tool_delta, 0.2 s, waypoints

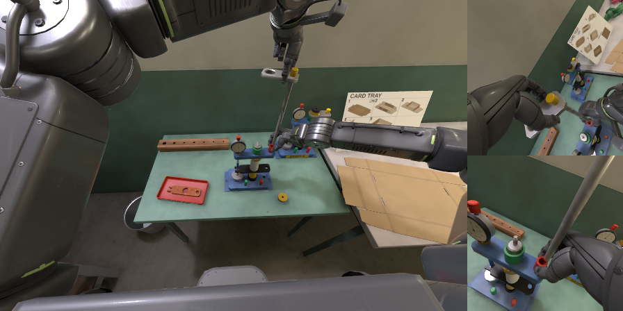R 149 442 412, -39 92 0, -6 -2 100, 14, tips 14 24 104, 20 51 105, 5 51 105, -8 36 47, -19 36 43. L 135 175 418, 0 100 -1, -44 -1 -90, 35, tips 16 -14 105, 18 -62 105, 5 -61 105, -8 -36 47, -18 -35 43. Base. Head -3 50. Camera 688, 0 77 64, 100 0 0

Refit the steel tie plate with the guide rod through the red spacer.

R500500500500500500486t501511497i499493498m500495498r500499501l500500500 L500500498500500500485t501461485i499519494m500518492r500501500l500500500 B500500500 E500500
